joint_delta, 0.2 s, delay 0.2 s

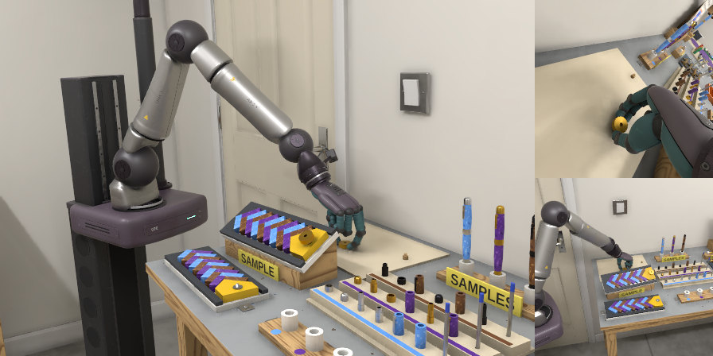R joints -15 31 2 101 -39 15 49, 600 140 882, 0 0 -100, 100 2 0, 21, tips 15 27 124, 24 63 126, 6 64 126, -10 40 65, -21 39 58. Torso joints 610. Base. Camera 1246 -856 1295, -64 74 -22, 76 65 -4

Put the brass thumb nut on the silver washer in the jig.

R562443563484552578433485t501511497i499495499m500493497r500500496l501501497 B500500500
